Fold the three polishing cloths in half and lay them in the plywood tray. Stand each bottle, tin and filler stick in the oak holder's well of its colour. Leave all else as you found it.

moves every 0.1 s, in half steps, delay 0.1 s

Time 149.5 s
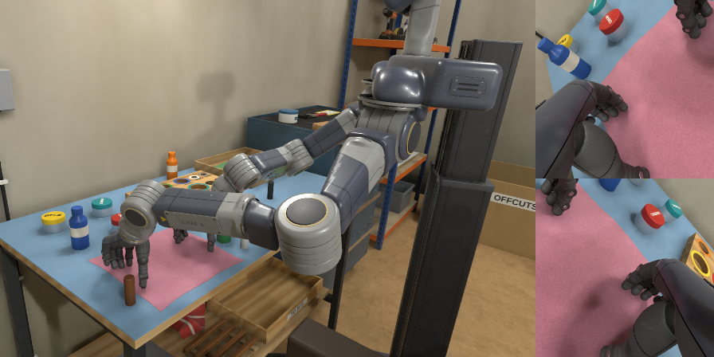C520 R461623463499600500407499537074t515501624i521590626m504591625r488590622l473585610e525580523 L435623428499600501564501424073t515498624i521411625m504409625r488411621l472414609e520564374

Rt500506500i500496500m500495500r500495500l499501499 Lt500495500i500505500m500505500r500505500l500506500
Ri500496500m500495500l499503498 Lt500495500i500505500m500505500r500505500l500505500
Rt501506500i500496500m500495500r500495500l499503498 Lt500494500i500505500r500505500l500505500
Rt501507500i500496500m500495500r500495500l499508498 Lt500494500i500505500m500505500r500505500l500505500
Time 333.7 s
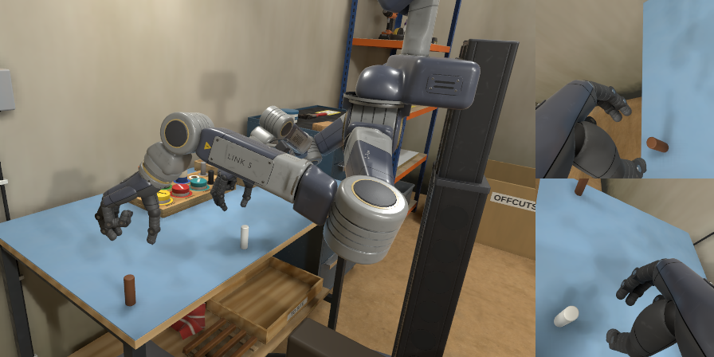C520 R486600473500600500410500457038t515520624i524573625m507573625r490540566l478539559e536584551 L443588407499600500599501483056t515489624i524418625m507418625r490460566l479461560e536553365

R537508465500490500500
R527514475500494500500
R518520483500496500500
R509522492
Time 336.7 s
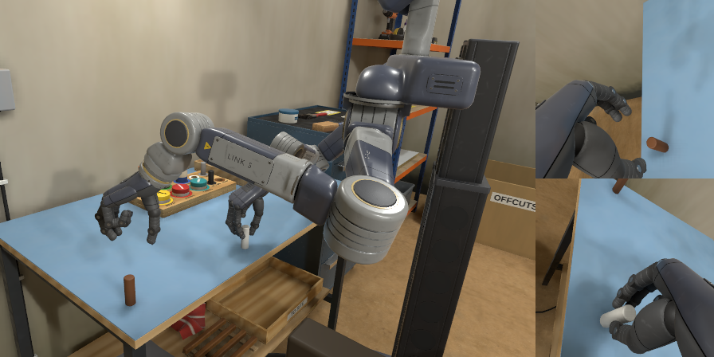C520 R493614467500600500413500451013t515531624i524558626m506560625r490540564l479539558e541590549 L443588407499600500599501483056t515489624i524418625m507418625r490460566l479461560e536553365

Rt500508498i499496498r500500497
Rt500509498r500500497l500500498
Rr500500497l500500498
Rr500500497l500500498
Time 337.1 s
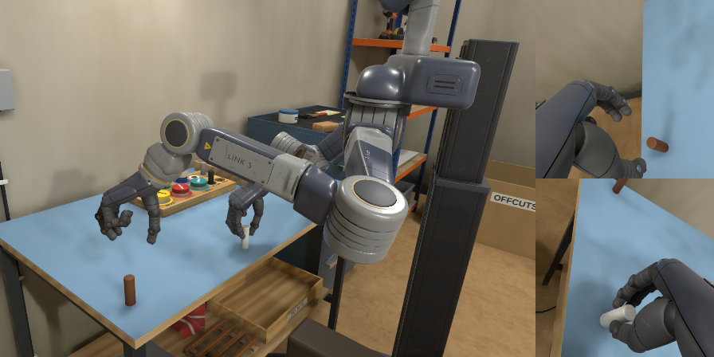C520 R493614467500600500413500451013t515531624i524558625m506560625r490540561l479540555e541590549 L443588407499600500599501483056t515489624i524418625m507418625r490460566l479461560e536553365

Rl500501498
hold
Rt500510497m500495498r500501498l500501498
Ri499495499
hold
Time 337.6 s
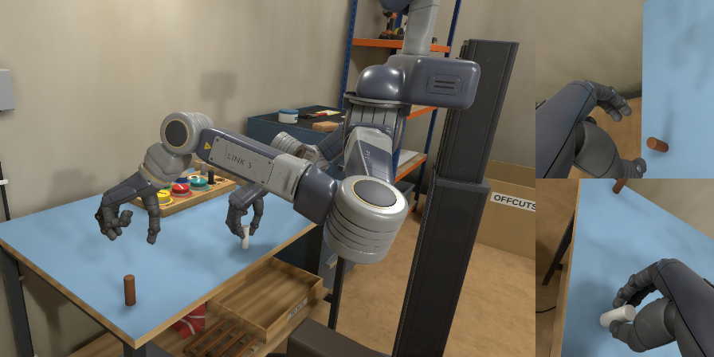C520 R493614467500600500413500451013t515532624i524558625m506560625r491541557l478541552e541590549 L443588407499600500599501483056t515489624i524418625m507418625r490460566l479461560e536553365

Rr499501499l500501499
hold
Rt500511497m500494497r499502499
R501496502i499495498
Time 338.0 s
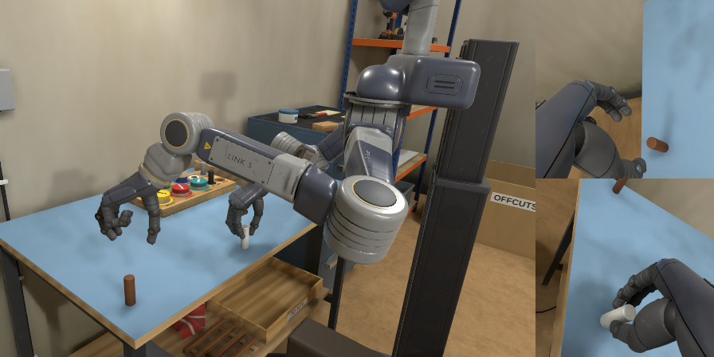C520 R493614467500600500413500451013t515531624i524558626m506560625r490542556l478542551e541590549 L443588407499600500599501483056t515489624i524418625m507418625r490460566l479461560e536553365

R501492502
R502484503
R501474506
R500466509498502501500
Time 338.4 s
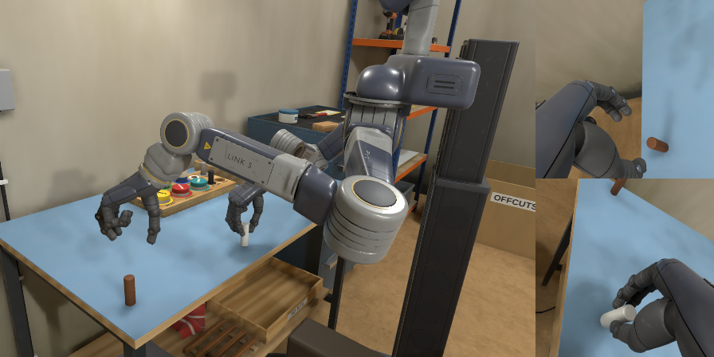C520 R492611467500600500413500451013t515531624i523558625m506560625r490543556l478542551e540589549 L443588407499600500599501483056t515489624i524418625m507418625r490460566l479461560e536553365

R500460512498504501500
R497458518500504500500
R492464526499506498500
R486472540500510500500e493488520
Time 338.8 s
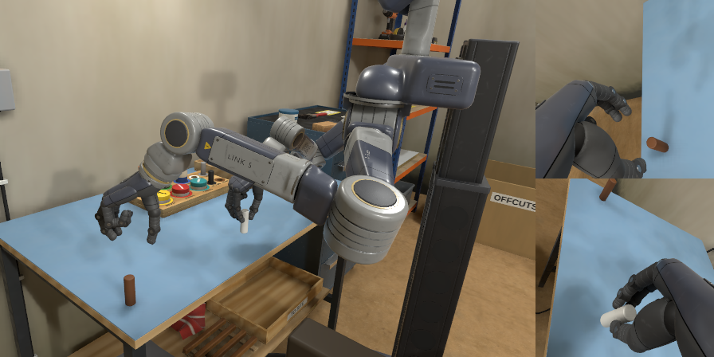C520 R491603471500600499411500455013t515531624i523558625m506560625r490543556l478542551e538587550 L443588407499600500599501483056t515489624i524418625m507418625r490460566l479461560e536553365

R482482554500512500500
R479488565500514500500
R475490574500516500500
R473490578500516500500
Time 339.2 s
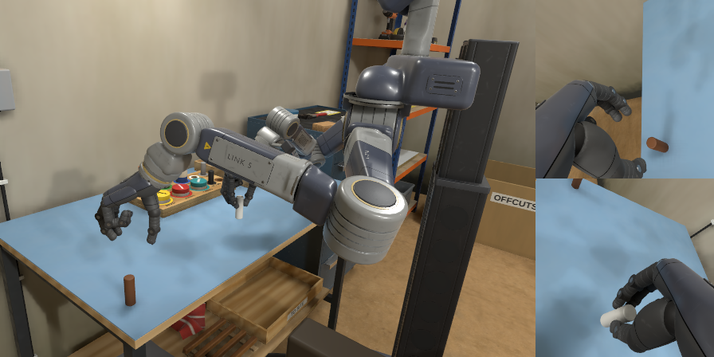C520 R486600485500600499406500465013t515531624i523558625m506560625r490543556l478542551e540587557 L443588407499600500599501483056t515489624i524418625m507418625r490460566l479461560e536553365

R473490578502516499500
R471488579502518499500
R471488579500518500500e513494534
R473488578500516500500
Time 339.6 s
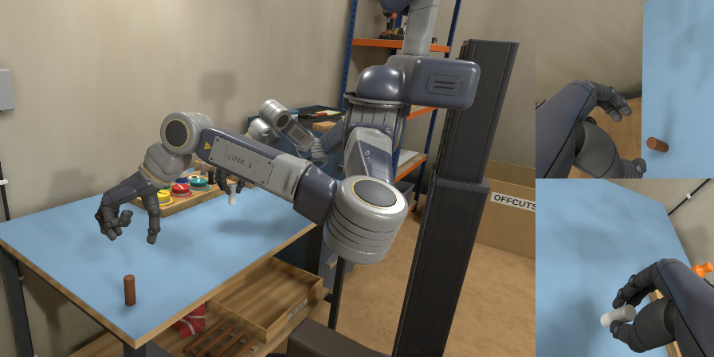C520 R479597502500600499403500477013t515531624i523558625m506560625r490543556l478542551e544586564 L443588407499600500599501483056t515489624i524418625m507418625r490460566l479461560e536553365

R474488579501516502500
R472488580501518502500
R471490579500518500500
R471490579500516500500
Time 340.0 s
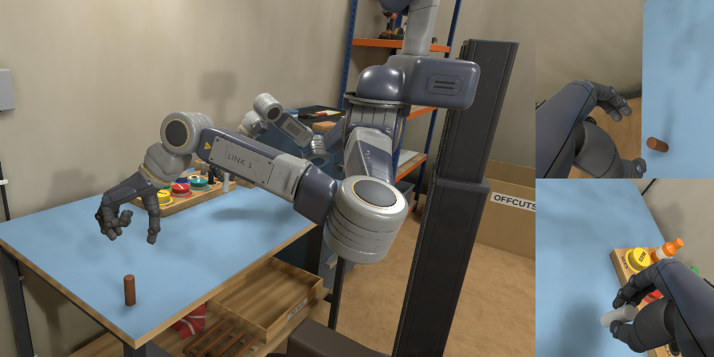C520 R473595520500600499400500490013t515531624i523558625m506560625r490543556l478542551e547585569 L443588407499600500599501483056t515489624i524418625m507418625r490460566l479461560e536553365

R473488578500516500500
R473488578500518500500e504484523
R470490577501518502500e501482522
R468492576501516502500
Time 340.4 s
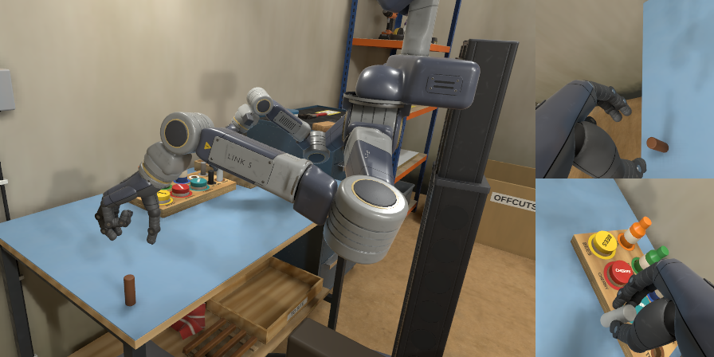C520 R466593537500600499400500503013t515531624i523558625m506560625r490543556l478542551e548583574 L443588407499600500599501483056t515489624i524418625m507418625r490460566l479461560e536553365

R465492571500516500500
R463494567500516500500
R461498564501516502500
R460498562501516502500
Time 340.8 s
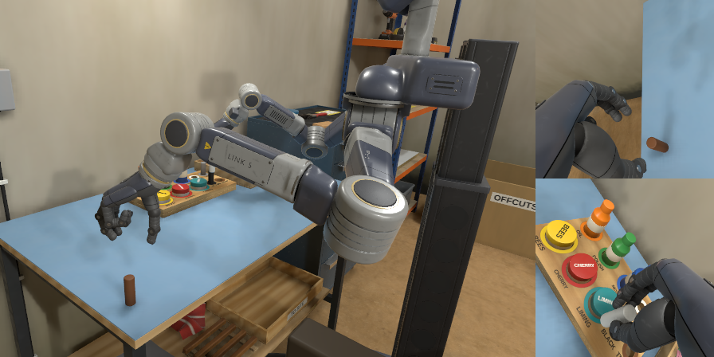C520 R457592552500600499401500516013t515531624i523558625m506560625r490543556l478542551e546579576 L443588407499600500599501483056t515489624i524418625m507418625r490460566l479461560e536553365

R456500560501516502500
R455500558500514500500
R457500557500514500500
R461500552501514502500e480470502
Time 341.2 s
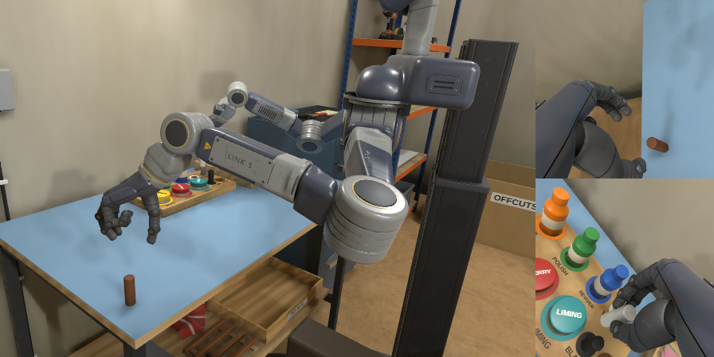C520 R447593565501600499404501527013t515531624i523558625m506560625r490543556l478542551e542573576 L443588407499600500599501483056t515489624i524418625m507418625r490460566l479461560e536553365

R467500547501512502500
R473504538501510502500
R480512525501508502500
R488518516
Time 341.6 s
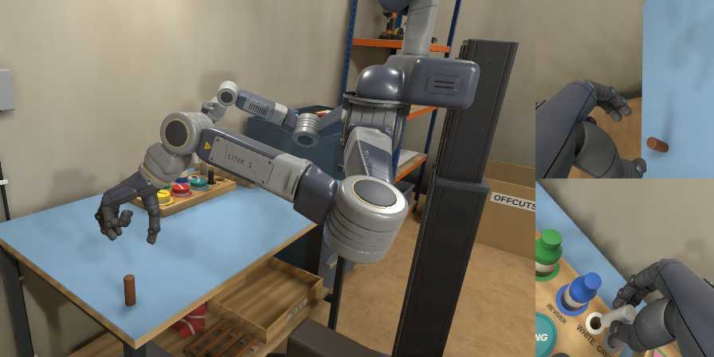C520 R440594574500600500406500534013t515531624i523558625m506560625r490543556l478542551e538569576 L443588407499600500599501483056t515489624i524418625m507418625r490460566l479461560e536553365

R498522508
R502526503
R503528501
R503528501
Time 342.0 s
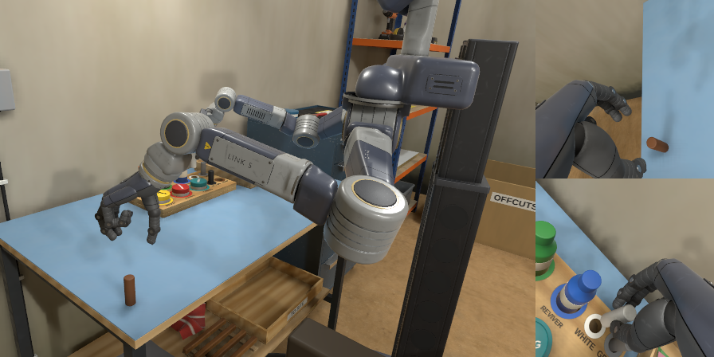C520 R439600575500600500406500534013t515531624i523558625m506560625r490543556l478542551e539571575 L443588407499600500599501483056t515489624i524418625m507418625r490460566l479461560e536553365

R503528501
R503524501
R503516501
R503506501
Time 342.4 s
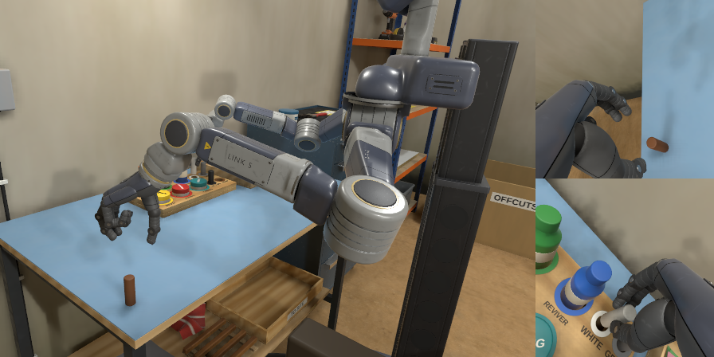C520 R439605575500600500406500534013t515531624i523558625m506560625r490543556l478542551e540574574 L443588407499600500599501483056t515489624i524418625m507418625r490460566l479461560e536553365

hold
hold
R504500502
R505502501
R505504501
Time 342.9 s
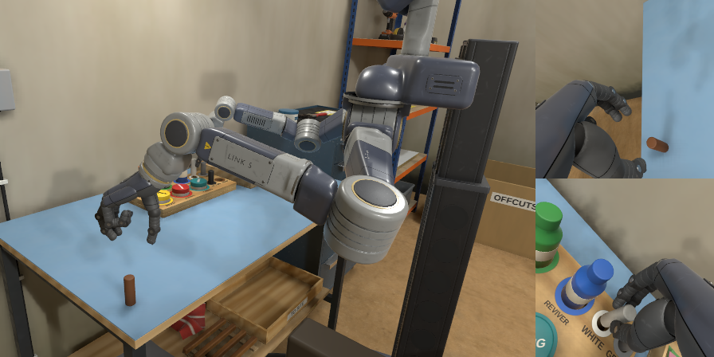C520 R439606575500600500406500534013t515531624i523558625m506560625r490543556l478542551e540574574 L443588407499600500599501483056t515489624i524418625m507418625r490460566l479461560e536553365

R506508503
R505510501
R503510501
R503510501
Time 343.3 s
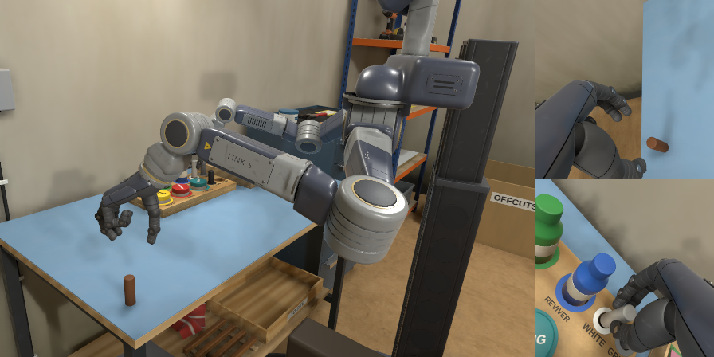C520 R440608575500600500406500534013t515531624i523558625m506560625r490543556l478542551e541575574 L443588407499600500599501483056t515489624i524418625m507418625r490460566l479461560e536553365

R503512501
R503512501
R503510501
R503506501
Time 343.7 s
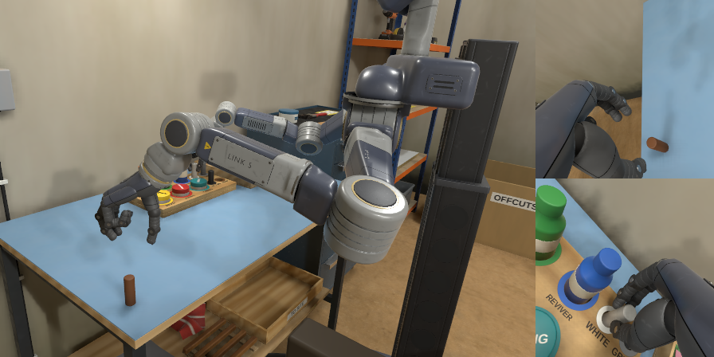C520 R440611575500600500406500534013t515531624i523558625m506560625r490543556l478542551e542576574 L443588407499600500599501483056t515489624i524418625m507418625r490460566l479461560e536553365

R503504501
hold
hold
Rt501512496m500495498
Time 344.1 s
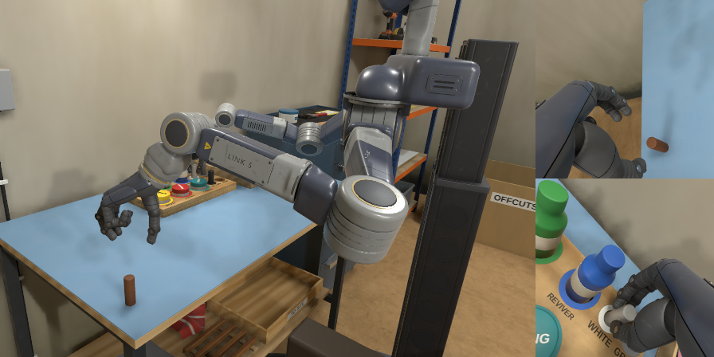C520 R440611575500600500406500534013t515531624i523558625m506560625r490543556l478542551e542576574 L443588407499600500599501483056t515489624i524418625m507418625r490460566l479461560e536553365

hold
Rt500506498i500497499m500497499
Rt500499500i500499500m500499500
Rt500498500i500501500m500501500
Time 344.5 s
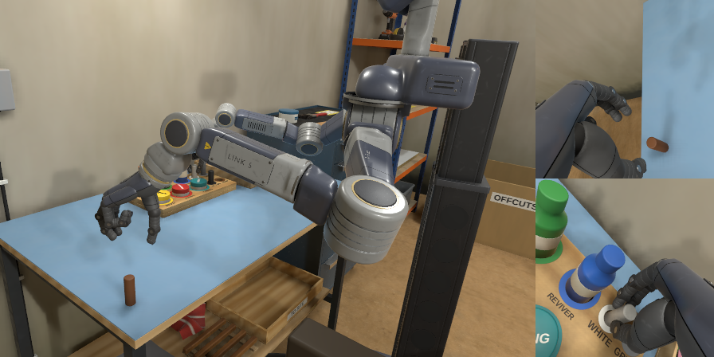C520 R440612575500600500406500534015t515530624i524558625m506560625r490543556l478542551e542576574 L443588407499600500599501483056t515489624i524418625m507418625r490460566l479461560e536553365

Rt500498500i500503500m500503500
Rt500497500i500504500m500504500
Rt500493500i500510500m500509500r500499502l500499501
Rt500490500i500513500m500512500r501497503l501497503
Rt500493500m500509500r500498506l500499504
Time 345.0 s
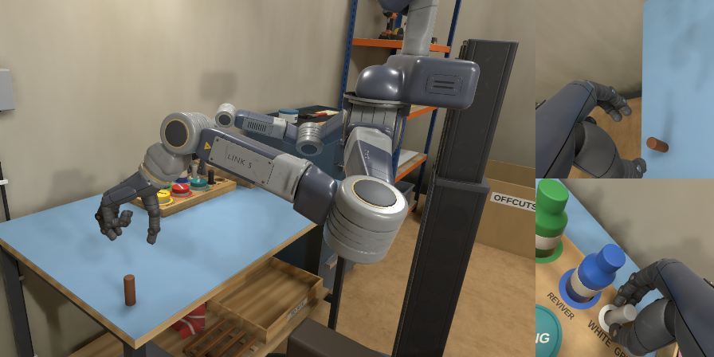C520 R440612575500600500406500534027t515525624i524566625m506567625r490542557l478541551e542577574 L443588407499600500599501483056t515489624i524418625m507418625r490460566l479461560e536553365

Ri500506500r500499504l500500505
Rl501499504
Rr500500502l501499504
Rr500500502l501499503
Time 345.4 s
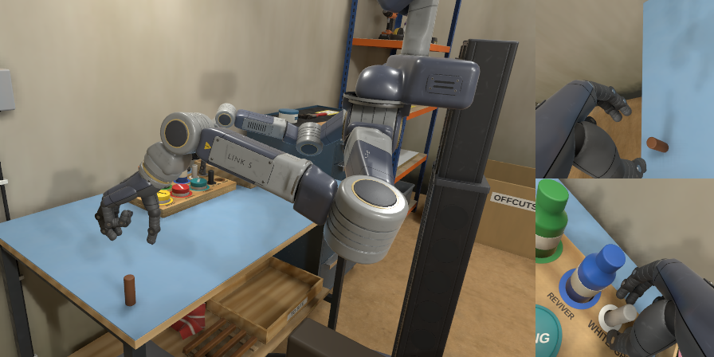C520 R440612575500600500406500534040t514519624i524574625m506574625r490540562l478540557e542577574 L443588407499600500599501483056t515489624i524418625m507418625r490460566l479461560e536553365

Rr500500502
Rr500500502
Rr500500502
Rr500500502
R503496501
R503490501
R503480501
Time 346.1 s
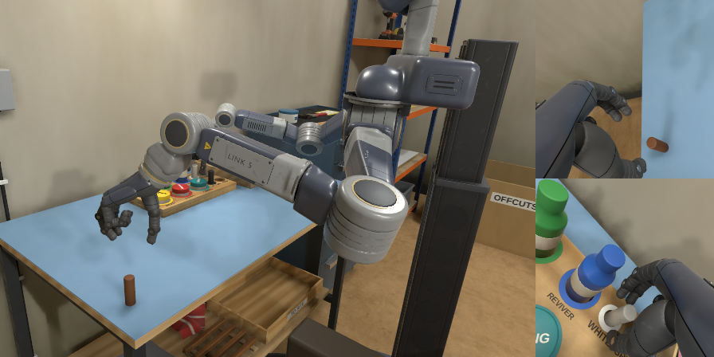C520 R440611575500600500406500534040t514519624i524574625m506574625r490540566l479539560e542576574 L443588407499600500599501483056t515489624i524418625m507418625r490460566l479461560e536553365

R503468501
R503460501
R503456501e490476510
R503456501
